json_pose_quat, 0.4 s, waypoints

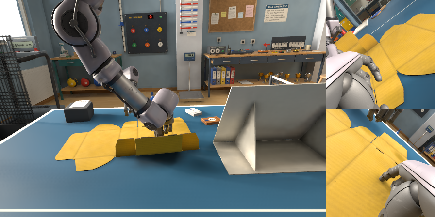R 86 -64 12, 0 1 -100, 14 99 1, 73, tips 15 -13 123, 26 106 124, 5 43 74, -11 40 66, -27 38 59. L -10 178 41, -2 -13 -99, 14 98 -13, 26, tips 15 -18 108, 23 -75 110, 5 -43 74, -11 -40 66, -27 -38 59. Base. Camera -50 -731 401, 21 91 -35, 97 -24 -4
{"right": {"position": [0.086, -0.064, 0.012], "rotation": [0.002, -0.070, -0.998, -0.003], "gripper": 0.073, "thumb": [0.015, -0.013, 0.123], "index": [0.026, 0.106, 0.124], "middle": [0.005, 0.043, 0.074], "ring": [-0.011, 0.040, 0.066], "little": [-0.027, 0.038, 0.059]}, "left": {"position": [-0.010, 0.178, 0.041], "rotation": [0.005, -0.069, -0.995, 0.067], "gripper": 0.026, "thumb": [0.015, -0.018, 0.108], "index": [0.023, -0.075, 0.110], "middle": [0.005, -0.043, 0.074], "ring": [-0.011, -0.040, 0.066], "little": [-0.027, -0.038, 0.059]}, "base": [0.000, 0.000, 0.000]}

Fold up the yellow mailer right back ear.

{"right": {"position": [0.085, -0.066, 0.003], "rotation": [-0.001, -0.070, -0.998, 0.001], "gripper": 0.069, "thumb": [0.016, -0.011, 0.124], "index": [0.026, 0.103, 0.125], "middle": [0.005, 0.044, 0.074], "ring": [-0.011, 0.040, 0.065], "little": [-0.027, 0.037, 0.059]}, "left": {"position": [-0.011, 0.174, 0.000], "thumb": [0.016, -0.018, 0.108]}}
